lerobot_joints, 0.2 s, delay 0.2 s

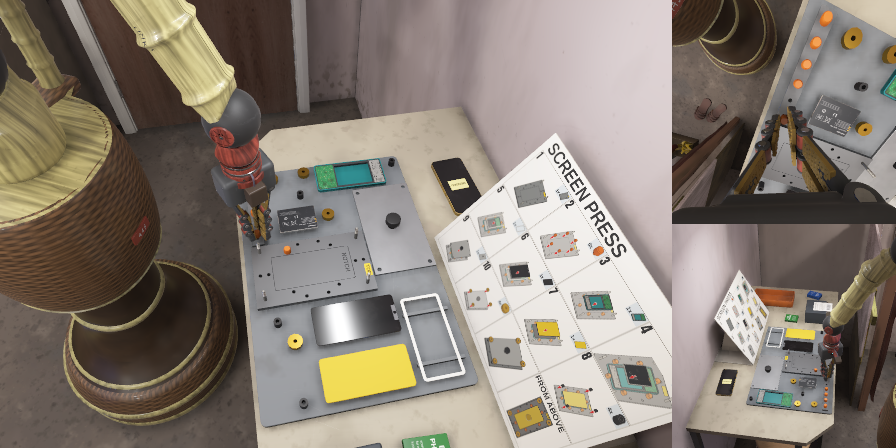R joints -1 9 37 111 0 24 42, 463 12 50, 0 0 -100, 65 76 0, 12. Torso joints 231. Base. Camera 716 -440 779, -12 56 -82, 97 24 2
{"j1.pos": -1.5, "j2.pos": 8.5, "j3.pos": 37.0, "j4.pos": 110.5, "j5.pos": 0.1, "j6.pos": 23.6, "j7.pos": 42.0, "grip.pos": 9, "t1.pos": 230.8, "forward.pos": 0.0, "left.pos": 0.0, "turn_left.pos": 0.0}

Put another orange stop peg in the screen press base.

{"j1.pos": -2.2, "j2.pos": 13.3, "j3.pos": 32.5, "j4.pos": 102.0, "j5.pos": 0.1, "j6.pos": 32.1, "j7.pos": 42.8, "grip.pos": 5, "t1.pos": 230.8, "forward.pos": 0.1, "left.pos": 0.0, "turn_left.pos": 0.0}
